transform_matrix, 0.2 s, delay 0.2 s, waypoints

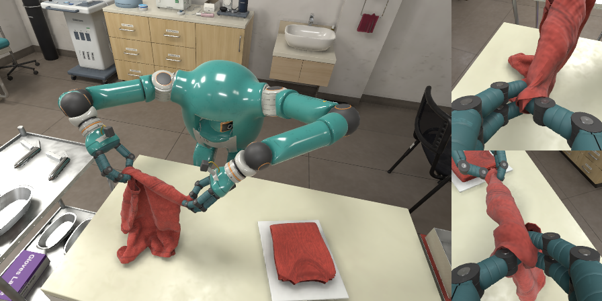R 599 -135 995, 32 68 -65, 93 -35 10, 0, tips 0 -5 142, 12 5 145, -12 7 146. L 605 49 950, 30 -70 -65, -94 -32 -9, 0, tips 0 2 141, 12 -8 146, -12 -7 145. Base. Camera 1054 224 1545, -75 -14 -64, -22 97 5
right matrix: 0.159 0.933 0.323 0.599 0.641 -0.346 0.685 -0.135 0.750 0.098 -0.654 0.995; gripper: 0.000; thumb: 0.000 -0.005 0.142; index: 0.012 0.005 0.145; middle: -0.012 0.007 0.146
left matrix: 0.144 -0.942 0.304 0.605 -0.637 -0.324 -0.700 0.049 0.757 -0.093 -0.646 0.950; gripper: 0.000; thumb: 0.000 0.002 0.141; index: 0.012 -0.008 0.146; middle: -0.012 -0.007 0.145
base: 0.000 0.000 0.000

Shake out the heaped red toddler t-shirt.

right matrix: 0.151 0.950 0.275 0.546 0.660 -0.304 0.687 -0.135 0.736 0.078 -0.673 0.947; thumb: 0.000 0.014 0.130; index: 0.012 -0.012 0.136; middle: -0.012 -0.013 0.135
left matrix: 0.135 -0.957 0.257 0.561 -0.650 -0.281 -0.706 0.050 0.747 -0.072 -0.661 0.909; thumb: 0.000 -0.016 0.130; index: 0.012 0.012 0.136; middle: -0.012 0.012 0.135
base: 0.000 0.000 0.001
